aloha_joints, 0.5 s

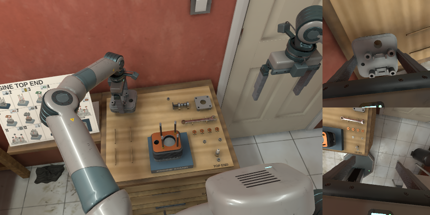R joints 135 50 -102 116 -54 98 -115, 455 -259 384, 0 0 -100, 0 -100 0, 128. L joints 103 29 -123 68 -69 70 111, 748 283 74, 1 0 -100, -98 19 0, 116. Torso joints 634. Base. Camera -5 151 1017, 59 -4 -81, -12 -99 -4
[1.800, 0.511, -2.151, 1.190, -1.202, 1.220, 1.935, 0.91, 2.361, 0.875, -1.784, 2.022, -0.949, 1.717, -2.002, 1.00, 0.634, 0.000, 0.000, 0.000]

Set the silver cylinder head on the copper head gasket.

[2.012, 0.602, -2.060, 1.555, -1.208, 1.355, 1.394, 0.83, 2.361, 0.875, -1.784, 2.022, -0.950, 1.717, -2.002, 1.00, 0.633, 0.000, 0.000, 0.000]
